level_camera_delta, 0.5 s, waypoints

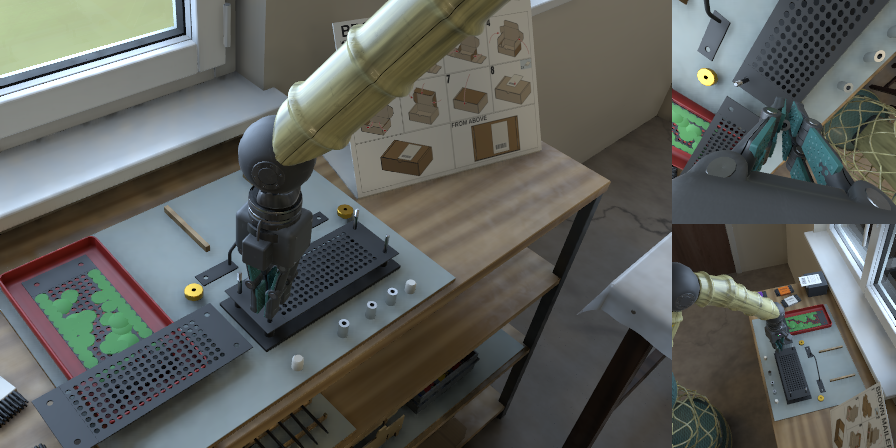R -21 704 644, 0 100 0, 90 0 -45, 8. Base. Camera 798, 6 66 75, 100 -9 0

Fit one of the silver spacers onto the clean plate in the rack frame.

R502513500500500500498
